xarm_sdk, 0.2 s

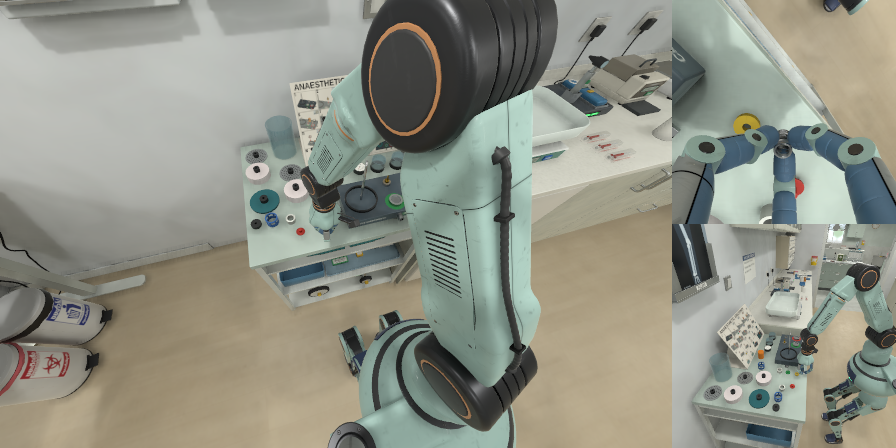R 373 96 55, -1 0 -100, -25 97 0, 9, tips 0 -13 146, 10 6 146, -11 7 146. Base. Head -20 59. Camera 37 187 681, 49 -18 -86, -34 -94 0
arm.set_servo_cartesian([373.4, 95.9, 55.4, 179.9, -0.6, -165.3])
arm.set_gripper_position(54)
arm.move_thumb(0.0, -13.1, 146.1)
arm.move_index(10.3, 6.1, 146.2)
arm.move_middle(-10.5, 6.6, 145.6)
base.move(0.0, 0.0, 0.0)
head.move(-20.2, 58.8)

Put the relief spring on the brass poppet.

arm.set_servo_cartesian([372.5, 37.3, 71.5, 180.7, -1.1, -165.3])
arm.set_gripper_position(0)
arm.move_thumb(0.0, -5.3, 142.6)
arm.move_index(1.0, -0.5, 140.9)
arm.move_middle(-1.7, 1.1, 140.7)
